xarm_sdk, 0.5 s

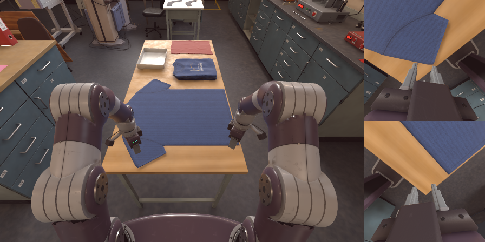R 459 -238 935, -1 1 -100, 82 -58 -2, 36. L 451 217 904, 0 0 -100, -82 -57 0, 36. Base. Head 0 48. Camera 22 0 1571, 67 0 -74, 0 -100 0
right.set_servo_cartesian([459.5, -238.2, 934.9, -179.1, 0.2, 54.7])
right.set_gripper_position(330)
left.set_servo_cartesian([451.3, 217.1, 904.1, 179.9, 0.1, -55.3])
left.set_gripper_position(326)
base.move(0.0, 0.0, 0.0)
head.move(0.0, 48.0)

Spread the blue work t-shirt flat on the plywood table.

right.set_servo_cartesian([514.5, -269.2, 884.8, -179.8, 0.0, 75.0])
left.set_servo_cartesian([443.9, 215.6, 873.4, 180.2, -0.1, -75.9])
base.move(0.0, 0.1, 0.0)
